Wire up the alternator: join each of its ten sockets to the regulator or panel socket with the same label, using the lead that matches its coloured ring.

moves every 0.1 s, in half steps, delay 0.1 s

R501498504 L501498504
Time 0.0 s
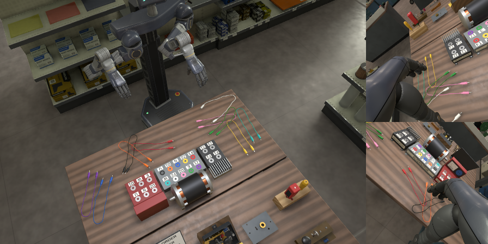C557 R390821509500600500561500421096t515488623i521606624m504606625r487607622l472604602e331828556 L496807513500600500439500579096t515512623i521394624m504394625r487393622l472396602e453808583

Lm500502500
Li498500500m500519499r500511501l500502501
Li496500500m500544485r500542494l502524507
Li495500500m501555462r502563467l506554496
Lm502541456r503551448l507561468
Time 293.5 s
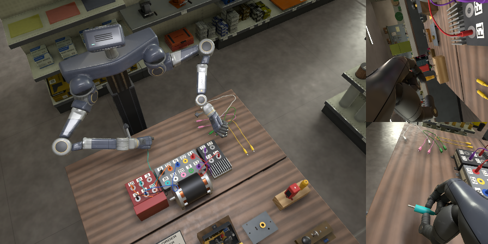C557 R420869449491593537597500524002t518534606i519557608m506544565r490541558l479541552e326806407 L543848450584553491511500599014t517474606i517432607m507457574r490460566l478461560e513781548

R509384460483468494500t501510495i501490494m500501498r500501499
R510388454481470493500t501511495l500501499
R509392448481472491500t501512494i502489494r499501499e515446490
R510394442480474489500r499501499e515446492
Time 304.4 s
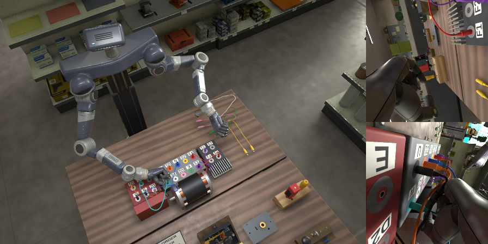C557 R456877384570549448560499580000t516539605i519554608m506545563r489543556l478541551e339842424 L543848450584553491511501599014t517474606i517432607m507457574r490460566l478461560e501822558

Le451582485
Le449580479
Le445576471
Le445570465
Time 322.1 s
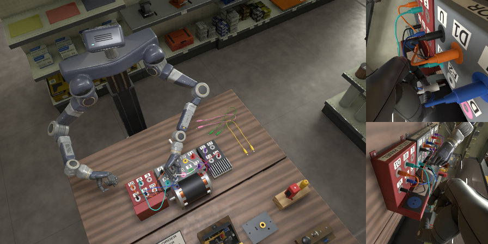C557 R383857368549551429583500556015t517526606i517568608m507544574r490540566l479539559e297837451 L466874389540550423588503547001t517466606i519444609m507455563r490457556l478458551e503827507

L499510508493498509500
L501508504
L500508502500500500500
L500510502
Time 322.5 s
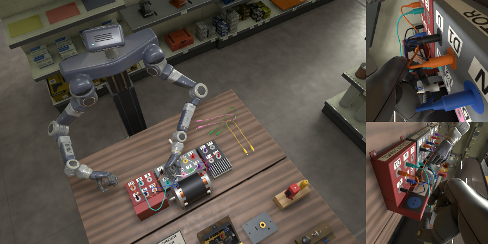C557 R383857368549551429583500556015t517526606i517568608m507544574r490540566l479539559e297837451 L466877390538550422587508548001t517466606i521444609m507455563r490457556l478458551e501831510

L500512502
L501514504
L503518506t503488494i501513492
L505520505t504486493i501515491
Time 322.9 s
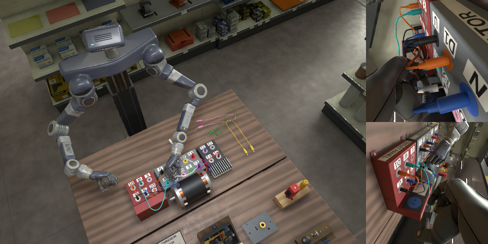C557 R382857368549551429583500556015t517526606i517568608m507544574r490540566l479539559e297837451 L466878390538550422588508547001t514466606i520444608m507455563r490457556l478458551e500832510

Lt505484491i503517489
L505518503t506482490i504518488
Lt506480488i504520486
Li505520486
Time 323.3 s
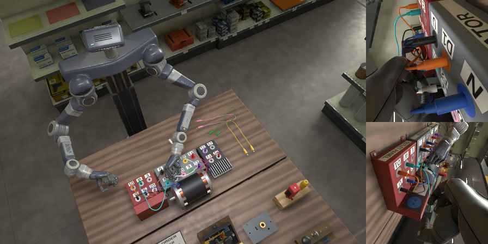C557 R382857368549551429583500556015t517526606i517568608m507544574r490540566l479539559e297837451 L466878390538550422588508548000t513465606i519444608m507455563r490457556l478458551e500832510

L505514503t507480488
L503502504
L500492502498500500500
L502490502495500507500
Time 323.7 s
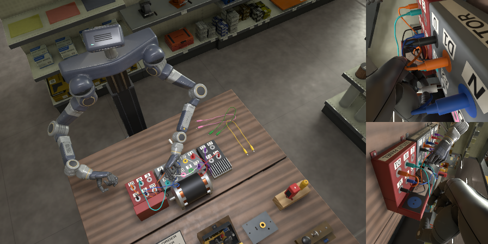C557 R383857368549551429583500556015t517526606i517568608m507544574r490540566l478539559e297837451 L466878390538550422587508548001t514465606i519444608m507455563r490457556l478458551e500832509

L502492502492498513500
L503496504490498518500t505483490i504517489
L503498504490498518500t504487493i503513492m500499499r500499499l500500499
Lt503490495i502511494
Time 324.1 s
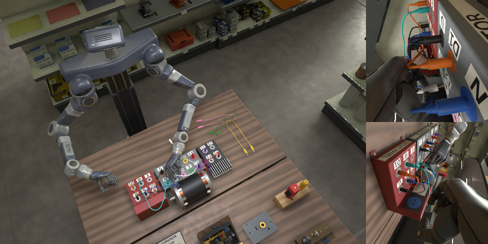C557 R383857368549551429583500556015t517526606i517568608m507544574r490540566l479539559e297837451 L466877390533550420585521548001t516466606i519444608m507455562r490457555l478458550e498837513

hold
Ll500500501
hold
L500498502
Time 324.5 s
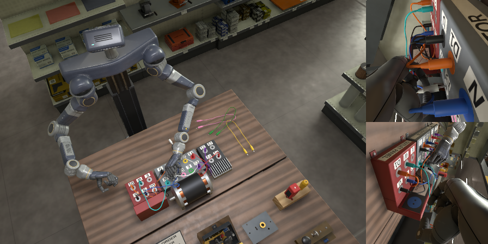C557 R383857368549551429583500556015t517526606i517568608m507544574r490540566l479539559e297837451 L466877390533550420585522548001t516466607i520444608m507454562r490456555l477458551e497837514

hold
L500496502m500501501r500501501l501500500
L500494502
L500496502500502498500
L502498500501502496500
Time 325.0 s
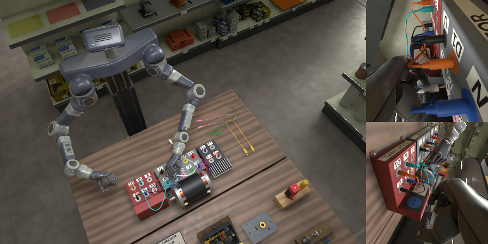C557 R383857368549551429583500556015t517526606i517568608m507544574r490540566l479539559e297837451 L466876390533550420585521548001t516466607i520444608m507455563r490457556l478458551e498836513

hold
L500498502
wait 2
L500500502500500498500
L500502502
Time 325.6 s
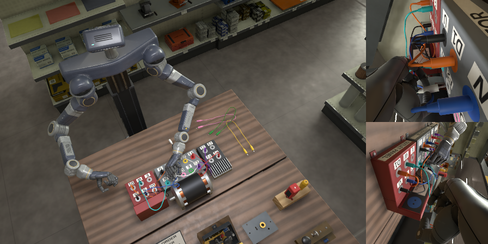C557 R383857368549551429583500556015t517526606i517568608m507544574r490540566l479539559e297837451 L466876389533550420586520548001t516466607i520444608m507455563r490457556l478458551e498835513

L498506502
L498510502
L500512502
L503510504
